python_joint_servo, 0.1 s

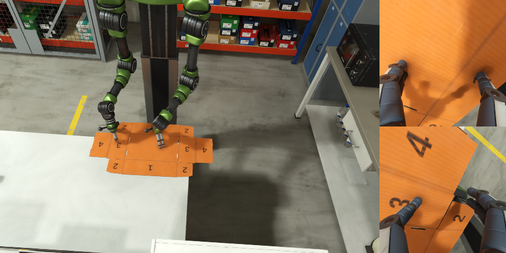R joints 13 -18 103 21 -66 131, 346 -269 831, -19 -11 -98, -84 -49 22, 87, tips 0 -50 146, 12 54 147, -12 54 147. L joints -28 -1 83 32 -105 56, 342 21 814, 2 1 -100, -90 -44 -2, 126, tips 0 76 145, 12 -76 146, -12 -76 146. Torso joints 758. Base. Camera 1489 194 2354, -63 2 -77, -4 100 5
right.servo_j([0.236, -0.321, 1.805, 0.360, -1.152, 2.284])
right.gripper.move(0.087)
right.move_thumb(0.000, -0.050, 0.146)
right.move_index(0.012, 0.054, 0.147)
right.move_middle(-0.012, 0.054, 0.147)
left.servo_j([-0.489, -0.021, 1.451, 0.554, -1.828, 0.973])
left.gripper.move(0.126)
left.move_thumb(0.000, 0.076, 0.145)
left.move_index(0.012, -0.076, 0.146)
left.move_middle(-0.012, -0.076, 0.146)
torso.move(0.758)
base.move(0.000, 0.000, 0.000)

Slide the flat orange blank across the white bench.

right.servo_j([0.162, -0.263, 1.871, 0.288, -1.278, 2.412])
right.gripper.move(0.084)
right.move_thumb(0.000, -0.048, 0.146)
left.servo_j([-0.481, -0.016, 1.426, 0.567, -1.831, 0.965])
left.gripper.move(0.120)
left.move_thumb(0.000, 0.075, 0.145)
left.move_index(0.012, -0.064, 0.151)
left.move_middle(-0.012, -0.064, 0.151)
